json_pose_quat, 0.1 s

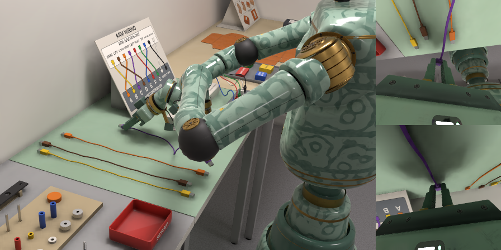R 661 16 27, 71 5 -70, -8 100 -1, 15. L 327 181 92, -29 13 -95, -41 -91 0, 15. Base. Camera 21 1222 729, 30 -84 -45, -93 -37 7
{"right": {"position": [0.661, 0.016, 0.027], "rotation": [0.387, -0.038, 0.921, 0.012], "gripper": 0.015}, "left": {"position": [0.327, 0.181, 0.092], "rotation": [0.033, -0.965, 0.209, 0.157], "gripper": 0.015}, "base": [0.000, 0.000, 0.000]}

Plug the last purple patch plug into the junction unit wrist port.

{"right": {"position": [0.652, 0.013, 0.059], "rotation": [0.387, -0.066, 0.920, 0.001], "gripper": 0.000}, "left": {"position": [0.344, 0.177, 0.097], "rotation": [0.030, -0.976, 0.184, 0.112], "gripper": 0.000}}
